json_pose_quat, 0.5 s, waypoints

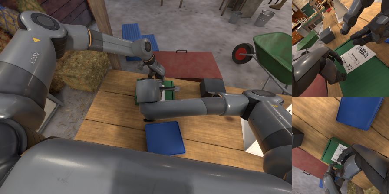R 465 -6 179, 94 -12 -32, -32 -1 -95, 23, tips 17 27 123, 25 67 124, 6 67 124, -13 40 66. L 550 19 98, -9 13 -99, -7 99 14, 17, tips 17 -23 123, 26 -69 124, 6 -43 75, -13 -40 67. Base. Head 9 59. Camera 117 10 633, 51 8 -86, 15 -99 0
{"right": {"position": [0.465, -0.006, 0.179], "rotation": [0.374, -0.551, 0.596, -0.450], "gripper": 0.023, "thumb": [0.017, 0.027, 0.123], "index": [0.025, 0.067, 0.124], "middle": [0.006, 0.067, 0.124], "ring": [-0.013, 0.040, 0.066]}, "left": {"position": [0.550, 0.019, 0.098], "rotation": [0.040, 0.039, -0.996, -0.069], "gripper": 0.017, "thumb": [0.017, -0.023, 0.123], "index": [0.026, -0.069, 0.124], "middle": [0.006, -0.043, 0.075], "ring": [-0.013, -0.040, 0.067]}, "base": [0.000, 0.000, 0.000], "head": [0.153, 1.030]}

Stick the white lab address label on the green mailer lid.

{"right": {"index": [0.026, 0.067, 0.124], "ring": [-0.013, 0.041, 0.066]}, "left": {"position": [0.559, 0.021, 0.098], "index": [0.026, -0.070, 0.125]}}
